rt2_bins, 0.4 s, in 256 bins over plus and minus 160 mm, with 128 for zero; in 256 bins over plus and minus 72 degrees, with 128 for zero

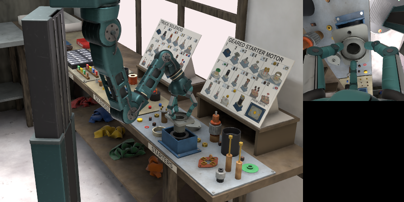R 352 217 159, 0 0 -100, -99 16 0, 58, tips 0 -36 151, 33 19 152, -33 19 152. Base. Camera 340 -1473 951, -6 91 -40, 100 6 0

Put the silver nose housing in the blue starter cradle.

0 128 127 111 128 128 128 181 128 128 128 128 128 128 128 128 128 128 128 128
